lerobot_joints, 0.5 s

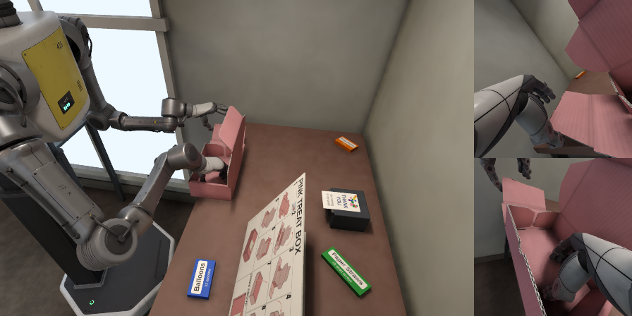R joints 29 30 -68 109 10 -61 59, 513 0 798, -4 13 -99, 90 44 2, 57, tips 13 15 133, 25 88 135, 6 89 134, -11 89 131. L joints -10 15 -20 112 -37 -39 51, 559 273 871, 57 8 -82, -81 -12 -58, 75, tips 11 -5 134, 25 -96 135, 7 -96 135, -12 -96 131. Torso joints 798. Base. Camera 553 -761 1551, 5 76 -65, 100 -8 -1
{"right_j1.pos": 29.3, "right_j2.pos": 30.2, "right_j3.pos": -68.4, "right_j4.pos": 109.2, "right_j5.pos": 10.2, "right_j6.pos": -60.7, "right_j7.pos": 59.5, "right_grip.pos": 55, "right_thumb_x.pos": 12.9, "right_thumb_y.pos": 15.1, "right_thumb_z.pos": 132.8, "right_index_x.pos": 24.9, "right_index_y.pos": 88.3, "right_index_z.pos": 135.1, "right_middle_x.pos": 6.4, "right_middle_y.pos": 89.1, "right_middle_z.pos": 133.8, "right_ring_x.pos": -11.3, "right_ring_y.pos": 88.8, "right_ring_z.pos": 131.4, "left_j1.pos": -9.6, "left_j2.pos": 15.0, "left_j3.pos": -19.6, "left_j4.pos": 111.7, "left_j5.pos": -37.2, "left_j6.pos": -38.5, "left_j7.pos": 51.2, "left_grip.pos": 72, "left_thumb_x.pos": 11.1, "left_thumb_y.pos": -4.7, "left_thumb_z.pos": 133.6, "left_index_x.pos": 24.7, "left_index_y.pos": -96.0, "left_index_z.pos": 135.2, "left_middle_x.pos": 6.7, "left_middle_y.pos": -96.0, "left_middle_z.pos": 135.2, "left_ring_x.pos": -11.8, "left_ring_y.pos": -96.4, "left_ring_z.pos": 131.3, "t1.pos": 797.7, "forward.pos": 0.0, "left.pos": 0.0, "turn_left.pos": 0.0}

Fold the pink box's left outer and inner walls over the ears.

{"right_j1.pos": 28.2, "right_j2.pos": 30.0, "right_j3.pos": -68.7, "right_j4.pos": 107.4, "right_j5.pos": 9.4, "right_j6.pos": -58.5, "right_j7.pos": 59.4, "right_grip.pos": 57, "right_thumb_x.pos": 12.7, "right_thumb_y.pos": 13.5, "right_thumb_z.pos": 133.6, "right_index_x.pos": 24.8, "right_index_y.pos": 88.0, "right_index_z.pos": 135.1, "right_middle_x.pos": 6.8, "right_middle_y.pos": 88.9, "right_middle_z.pos": 135.2, "right_ring_x.pos": -11.4, "right_ring_y.pos": 88.8, "right_ring_z.pos": 131.4, "left_j1.pos": -5.6, "left_j2.pos": 15.9, "left_j3.pos": -28.7, "left_j4.pos": 124.6, "left_j5.pos": -31.0, "left_j6.pos": -56.8, "left_j7.pos": 42.9, "left_grip.pos": 69, "left_thumb_x.pos": 11.1, "left_thumb_y.pos": -8.0, "left_thumb_z.pos": 134.5, "left_index_x.pos": 24.7, "left_index_y.pos": -95.7, "left_index_z.pos": 135.2, "left_middle_x.pos": 6.6, "left_middle_y.pos": -96.1, "left_middle_z.pos": 135.2, "left_ring_x.pos": -11.8, "left_ring_y.pos": -96.0, "left_ring_z.pos": 131.3, "t1.pos": 796.9, "forward.pos": -0.1, "left.pos": 0.0, "turn_left.pos": 0.0}
